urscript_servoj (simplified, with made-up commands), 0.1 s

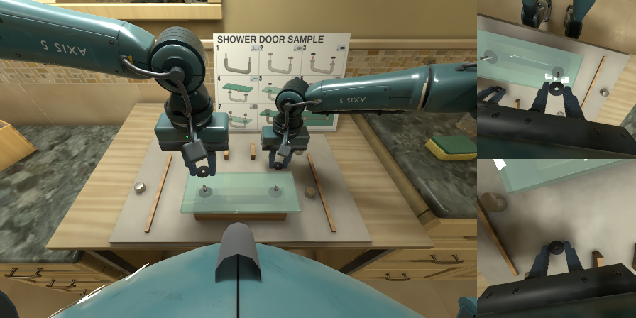R joints 98 28 -113 94 -84 71 -117, 475 -115 24, -1 0 -100, 0 100 0, 29. L joints 116 28 -107 118 -71 76 -97, 358 72 144, 0 0 -100, 0 100 0, 28. Torso joints 324. Base. Head 0 48. Camera 108 0 450, 67 0 -74, 0 -100 0
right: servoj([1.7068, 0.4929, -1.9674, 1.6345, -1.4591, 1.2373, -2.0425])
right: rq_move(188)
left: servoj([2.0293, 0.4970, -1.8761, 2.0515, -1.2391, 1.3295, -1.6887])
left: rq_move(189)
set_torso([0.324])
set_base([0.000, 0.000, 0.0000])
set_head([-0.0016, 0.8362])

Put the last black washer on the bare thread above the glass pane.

right: servoj([1.7187, 0.4974, -1.9610, 1.6440, -1.4512, 1.2493, -2.0395])
right: rq_move(200)
left: rq_move(200)
